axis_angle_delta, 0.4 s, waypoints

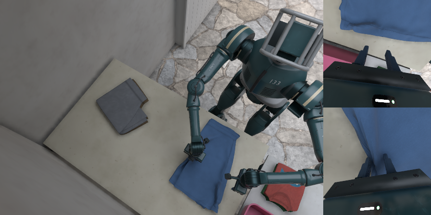R 542 16 31, 1 0 -100, -26 97 0, 35. L 501 268 140, 8 -7 -99, -92 -39 -4, 49. Base. Camera 835 157 1498, -23 -31 -92, -75 66 -4

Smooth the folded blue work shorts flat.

right position: 0.0 0.0 0.0; rotation: -0.19 -0.91 -0.36 0.1; gripper: 1.7
left position: 0.0 0.0 0.0
base: 0.0 0.0 0.0
